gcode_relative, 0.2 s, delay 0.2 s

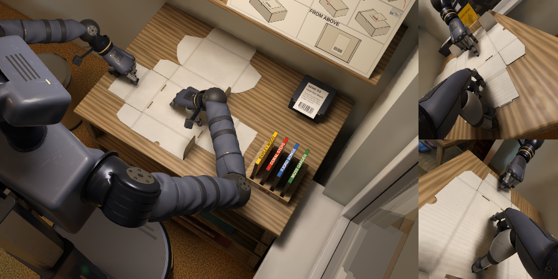R 492 -76 792, 1 0 -100, 10 100 0, 74, tips 15 -14 122, 15 106 124, 6 43 74, -10 40 66, -21 39 59. L 494 173 780, 1 -10 -100, -4 99 -10, 32, tips 16 -14 107, 16 -79 108, 6 -44 74, -10 -40 66, -21 -39 60. Base. Camera -125 -498 2228, 37 19 -91, 52 -85 3

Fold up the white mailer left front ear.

T1 G91 G1 X0.0 Y0.0 Z0.0 A0.0 B0.0 C0.0 S58.7
T2 G91 G1 X-0.2 Y-2.3 Z13.9 A-2.3 B-0.1 C0.1 S29.1
T2 M100 (thumb) 0.1 -1.2 0.0
